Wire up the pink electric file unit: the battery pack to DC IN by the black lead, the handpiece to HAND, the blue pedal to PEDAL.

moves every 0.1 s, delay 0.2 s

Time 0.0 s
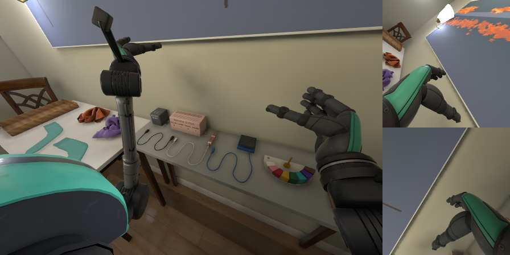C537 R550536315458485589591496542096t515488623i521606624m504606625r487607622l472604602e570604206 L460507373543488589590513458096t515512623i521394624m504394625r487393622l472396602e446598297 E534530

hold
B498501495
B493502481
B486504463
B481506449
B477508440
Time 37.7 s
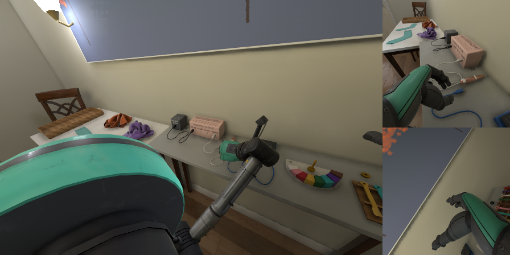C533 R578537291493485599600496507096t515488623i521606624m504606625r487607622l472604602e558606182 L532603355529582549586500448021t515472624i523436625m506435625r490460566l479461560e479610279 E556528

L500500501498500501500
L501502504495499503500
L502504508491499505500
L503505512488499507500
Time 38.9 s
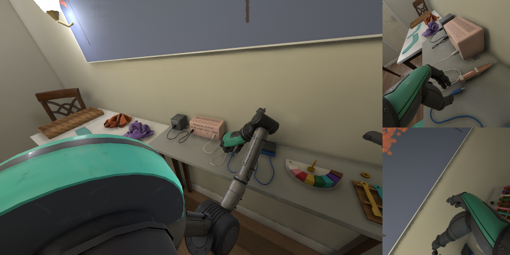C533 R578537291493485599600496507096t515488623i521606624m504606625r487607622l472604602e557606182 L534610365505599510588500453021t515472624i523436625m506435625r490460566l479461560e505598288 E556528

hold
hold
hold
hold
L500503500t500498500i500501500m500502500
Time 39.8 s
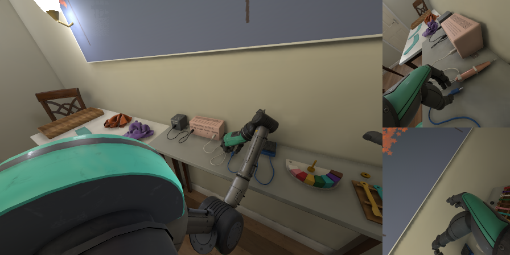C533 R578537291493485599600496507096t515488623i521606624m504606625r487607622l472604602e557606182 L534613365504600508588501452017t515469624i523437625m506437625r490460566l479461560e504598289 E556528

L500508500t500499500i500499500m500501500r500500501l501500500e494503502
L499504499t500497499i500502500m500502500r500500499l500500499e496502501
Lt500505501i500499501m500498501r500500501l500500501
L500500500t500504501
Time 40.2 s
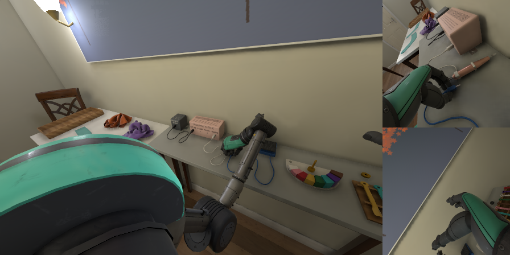C533 R578537291493485599600496507096t515488623i521606624m504606625r487607622l472604602e557606182 L534617365504600507588499452012t515465623i523437625m506439624r490460565l479461559e502599290 E556528

Lt500502501i500501500m500501501
Lt500497501i500505500m500503501
hold
L500501500t500495500i500505500m500504500
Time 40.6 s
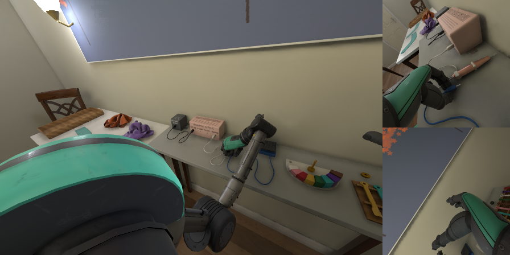C533 R578537291493485599600496507096t515488623i521606624m504606625r487607622l472604602e558606182 L534617365504600507588499452013t515467624i523439625m506440625r490460566l479461560e502599290 E556528

Lm500504500
Lt500500499i500500499m500504501
Lt500496499i500502499m501500500
L501502500500500500500t501490497i499505499m500502499r500500499l500500499
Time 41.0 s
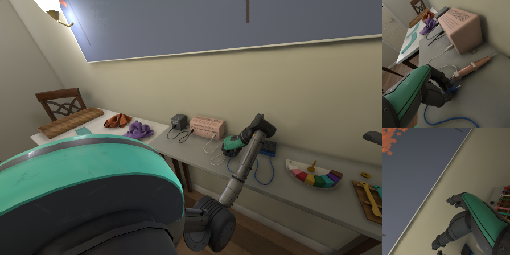C533 R578537291493485599600496507096t515488623i521606624m504606625r487607622l472604602e558606182 L534617365504600507588500452008t515466625i524442626m506443625r490460566l479461560e502599290 E556528

L501502500t501485495i499507498m500504497r500500497l501500497
Lt501484495i498508498
Lm499505497r500500497
Lr500500497l501500498
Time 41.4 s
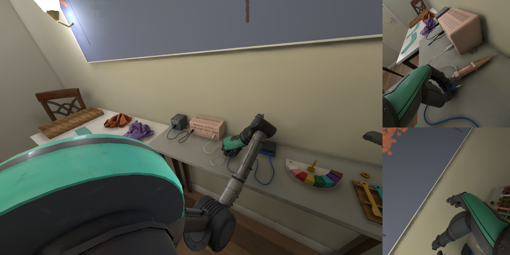C533 R578537291493485599600496507096t515488623i521606624m504606625r487607622l472604602e557606182 L534617365504600507588500452006t515464624i524442626m506444625r490460563l479461557e502599290 E556528

Li499508497l500500498
Lr500500497l500500498
Lr500500497l500500498
L500500500
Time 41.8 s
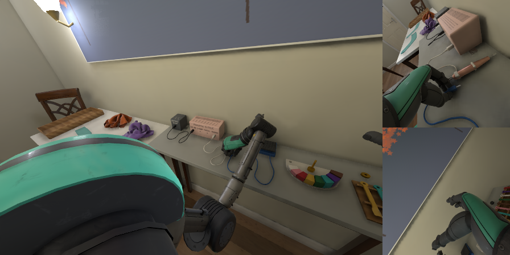C533 R578537291493485599600496507096t515488623i521606624m504606625r487607622l472604602e558606182 L534617365504600507588500452006t515463624i524442626m506443624r490460560l479461555e502599290 E556528

L499497500r500499498l500499498
L498493501e505498498
L493485505500499500500e509495498
L486478510500498501500r499499499l500499499e511493502
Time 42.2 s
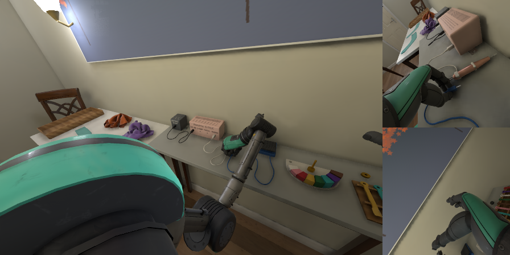C533 R578537291493485599600496507096t515488623i521606624m504606625r487607622l472604602e558606182 L534615365504600507588500452006t515463624i524442626m506443624r491459558l479460553e502599290 E556528

L477474516499497501500e509491508
L470475520498496501500e506491513
L465480524499496501500m500506498r500499499l500499499
L463487525
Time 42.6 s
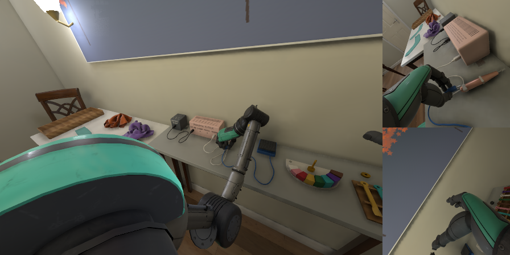C533 R578537291493485599600496507096t515488623i521606624m504606625r487607622l472604602e557606182 L527607371504600506589499455006t515463624i524442626m506443624r490458557l478459552e505597291 E556528

L461494526
L461498525
L465505523
L472510520
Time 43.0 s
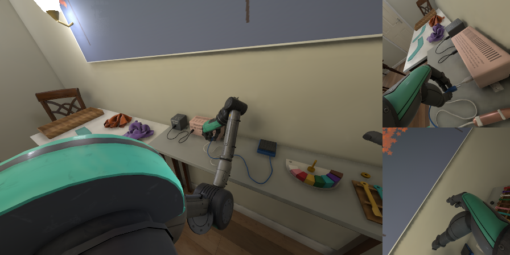C533 R578537291493485599600496507096t515488623i521606624m504606625r487607622l472604602e558606182 L509602382503600505591500457006t515463624i524442626m506443625r490458556l478458551e501595300 E556528

L483514515
L493514511
L499510508
L501503506
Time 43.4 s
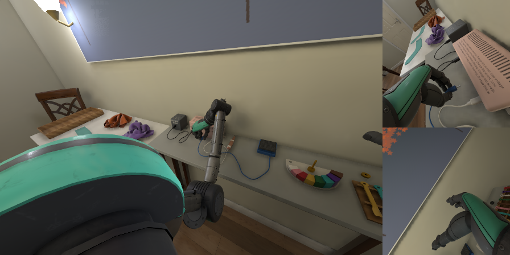C533 R578537291493485599600496507096t515488623i521606624m504606625r487607622l472604602e558606182 L501608389503600505590500457006t515463624i524442626m506443625r490458556l478458551e497596303 E556528

L501500503
hold
hold
L503499503t502483494i498509497m500507497r500499500
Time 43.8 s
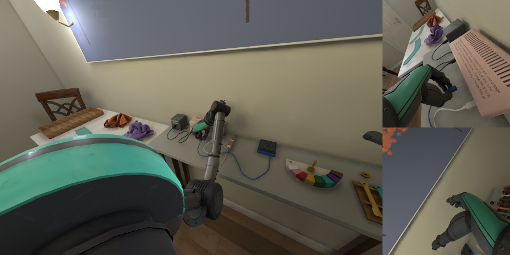C533 R578537291493485599600496507096t515488623i521606624m504606625r487607622l472604602e558606182 L501609391503600506591500458006t515463624i524442626m506443625r490458556l478458551e497596304 E556528

L505499506t502480493i498511496m500508496
L507499509
L507499509t502480492m499509496
L505499508
L504500506
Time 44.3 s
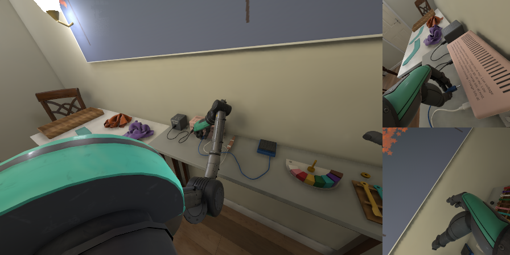C533 R578537291493485599600496507096t515488623i521606624m504606625r487607622l472604602e557606182 L504609394503600505591500458005t515463624i524442626m507443625r490457556l478458551e499593306 E556528

L504500505
L504499505
L505499506
L508499507
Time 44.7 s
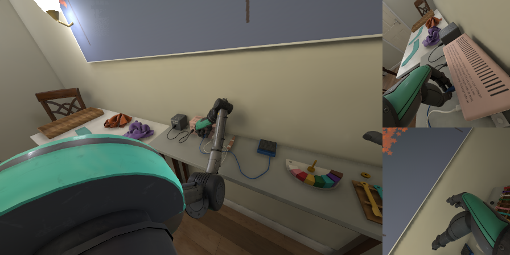C533 R578537291493485599600496507096t515488623i521606624m504606625r487607622l472604602e558606182 L505609396502600505591500458005t514462624i524442626m506443625r490457556l478458551e500592308 E556528

L509500507500501499500
L510500508
L511500508
L511500507
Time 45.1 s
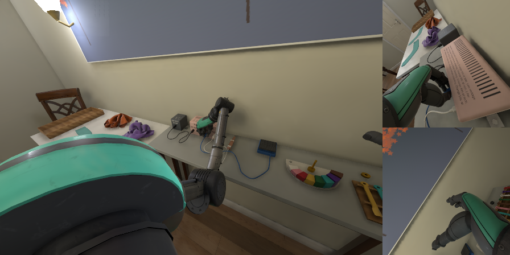C533 R578537291493485599600496507096t515488623i521606624m504606625r487607622l472604602e558606182 L507609398503600505591500458005t512462624i524441626m505443625r490457556l478458551e501590311 E556528

L507500504
L503500502
L500500500
L498500498
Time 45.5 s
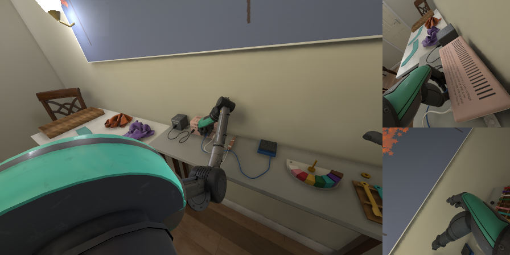C533 R578537291493485599600496507096t515488623i521606624m504606625r487607622l472604602e558606182 L508609399503600505591500458005t512461623i524440626m505442625r490457556l478458551e502589311 E556528

L498500497
L498500497
L498499497
hold
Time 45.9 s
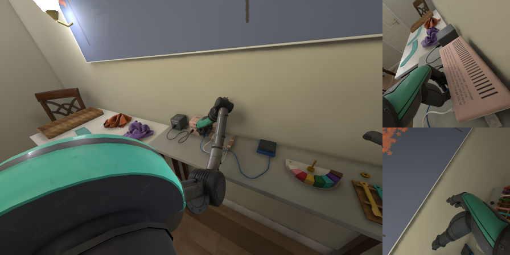C533 R578537291493485599600496507096t515488623i521606624m504606625r487607622l472604602e557606182 L506609398503600506590499457005t514461624i525441626m506443625r490457556l478458551e500591309 E556528

hold
L500499499
L501499499t502488495i498508497m500505497r500501502l500501501
L501499499t501500499i499501499m500498499r500504504l501501503
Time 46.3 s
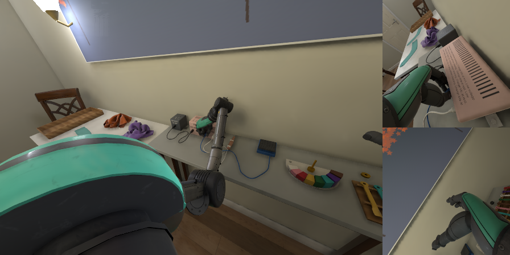C533 R578537291493485599600496507096t515488623i521606624m504606625r487607622l472604602e557606182 L506609398503600506590499457005t514462624i525441626m506443625r490457556l478458551e500591309 E556528

Lt501508500i499495499m501493500r500502508l501503506
Lt501509501i499495500m500492501r500501507l501502507
Lt500509501i499495500r500500505
Lt500504501i500498500
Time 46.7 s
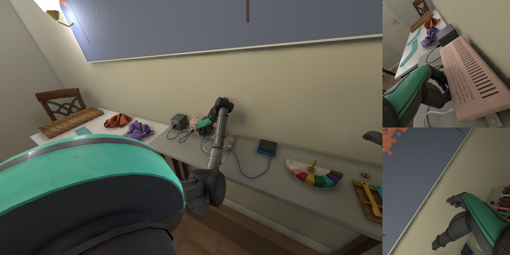C533 R578537291493485599600496507096t515488623i521606624m504606625r487607622l472604602e557606182 L507608398503600505590499457016t515468624i524437625m506437625r490460563l479461557e500590309 E556528

L499499500t500501500r500500501l500500501
L499495499m500501500
L499489497t500502500i500498500m500498500
L498482492502500499500
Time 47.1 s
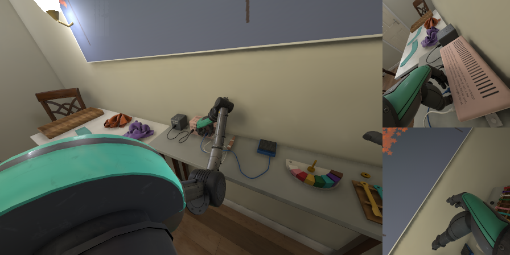C533 R578537291493485599600496507096t515488623i521606624m504606625r487607622l472604602e557606182 L507608398503600505590499457022t515472624i524435625m506435626r490460566l479461559e500590309 E556528

L498479486505501498500
L499480478510502495500
L500482471513502493500e493522470
L499484466515502492500e485525466
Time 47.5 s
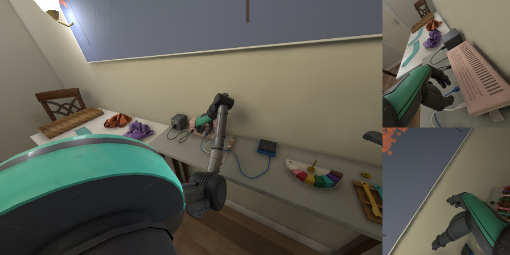C533 R578537291493485599600496507096t515488623i521606624m504606625r487607622l472604602e557606182 L506600393507599513590499456026t515474625i524433625m506433626r490460566l479461559e500594305 E556528

L499486464516502491500e475526468
L500487464517502491500e466525470
L500487464517503491500e465522470
L500487465516503491500e463518473
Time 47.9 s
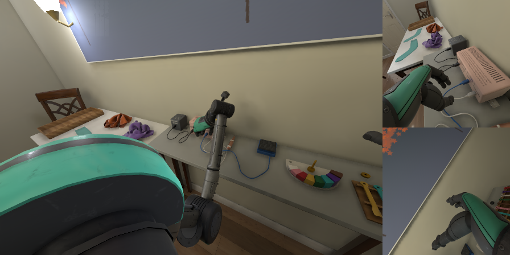C533 R578537291493485599600496507096t515488623i521606624m504606625r487607622l472604602e557606182 L507593379520591536588499453026t515474625i524433625m506433626r490460566l479461559e490604291 E556528

L500489468514503491500e465513474
L500491476511502493500e472508480
L501494485507501496500e481504488
L501498493e490502496
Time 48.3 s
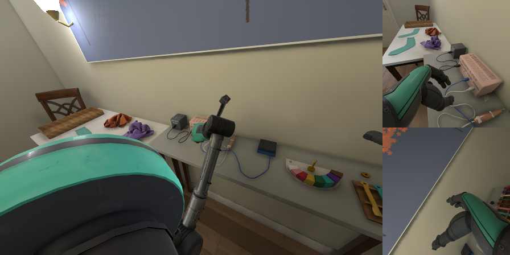C533 R578537291493485599600496507096t515488623i521606624m504606625r487607622l472604602e558606182 L507588367532579553586499449026t515474625i524433625m506433626r490460566l479461559e477610280 E556528

hold
L500500500500501500500
L500500500
hold
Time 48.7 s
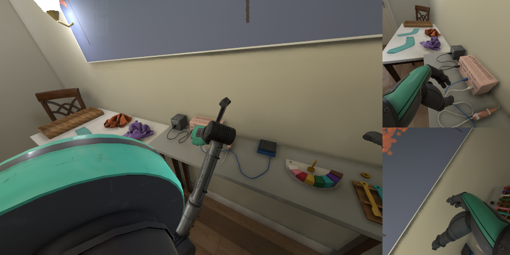C533 R578538291493485599600496507096t515488623i521606624m504606625r487607622l472604602e557606182 L507587365533577555586500449026t515474625i524433625m506433626r490460566l479461559e474611279 E556528

hold
hold
hold
hold
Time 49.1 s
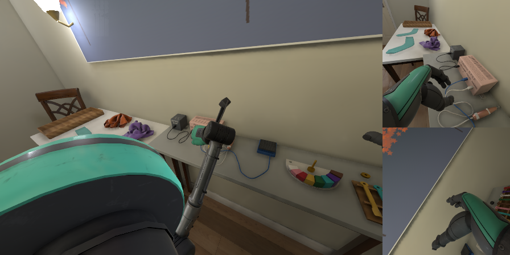C533 R578537291493485599600496507096t515488623i521606624m504606625r487607622l472604602e557606182 L507587365533577555586500449026t515474625i524433625m506433626r490460566l479461559e474611279 E556528

hold
hold
hold
hold
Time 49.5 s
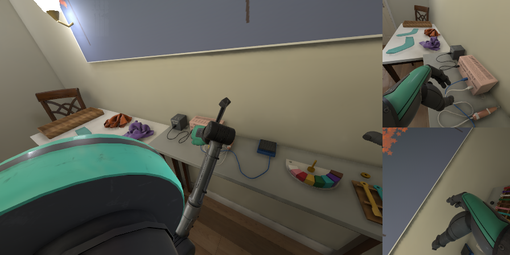C533 R578537291493485599600496507096t515488623i521606624m504606625r487607622l472604602e557606182 L507587365533577555586500449026t515474625i524433625m506433626r490460566l479461559e474611279 E556528

done
